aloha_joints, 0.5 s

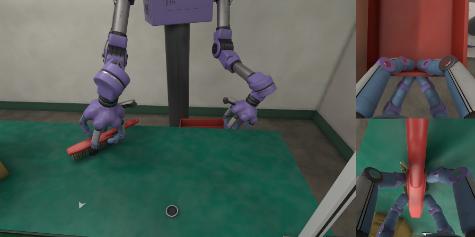R joints 22 19 79 59 -151 74, 535 -505 813, -23 -33 -91, 91 -40 -9, 50, tips 0 -33 178, 38 0 178, 0 36 178, -34 -1 178. L joints 19 -8 68 54 -116 66, 548 72 685, -15 -39 -91, -90 -34 29, 11, tips 0 17 178, 16 0 178, -2 -14 177, -14 -2 177. Camera 1192 -414 1301, -78 27 -57, 33 94 -2
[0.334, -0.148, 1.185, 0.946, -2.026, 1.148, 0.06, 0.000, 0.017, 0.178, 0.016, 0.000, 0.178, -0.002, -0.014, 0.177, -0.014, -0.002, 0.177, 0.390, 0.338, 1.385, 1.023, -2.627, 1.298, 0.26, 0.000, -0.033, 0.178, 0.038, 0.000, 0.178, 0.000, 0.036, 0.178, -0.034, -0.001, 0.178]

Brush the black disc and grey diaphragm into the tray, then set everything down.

[0.334, -0.146, 1.185, 0.954, -2.027, 1.147, 0.00, 0.000, 0.015, 0.177, 0.009, -0.002, 0.174, -0.001, -0.010, 0.175, -0.010, -0.002, 0.176, 0.633, 0.225, 1.048, 0.728, -2.409, 1.145, 0.18, 0.000, -0.020, 0.173, 0.019, -0.006, 0.170, -0.005, 0.018, 0.170, -0.017, 0.003, 0.171]
